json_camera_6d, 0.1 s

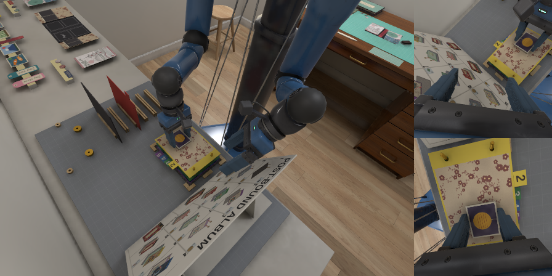R -94 1 712, 6 69 73, -73 52 -43, 55. L 56 48 547, -69 52 51, 16 -58 80, 94. Base. Camera 670, 8 -56 -82
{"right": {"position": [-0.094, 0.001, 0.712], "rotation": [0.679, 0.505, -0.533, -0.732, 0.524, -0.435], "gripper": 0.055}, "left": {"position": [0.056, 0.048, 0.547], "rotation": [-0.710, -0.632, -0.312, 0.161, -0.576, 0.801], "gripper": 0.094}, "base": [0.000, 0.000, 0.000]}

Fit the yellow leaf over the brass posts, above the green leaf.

{"right": {"position": [-0.095, 0.002, 0.714], "rotation": [0.679, 0.505, -0.533, -0.732, 0.525, -0.435], "gripper": 0.048}, "left": {"position": [0.056, 0.047, 0.547], "rotation": [-0.710, -0.632, -0.312, 0.161, -0.576, 0.802], "gripper": 0.094}, "base": [0.000, 0.000, 0.000]}
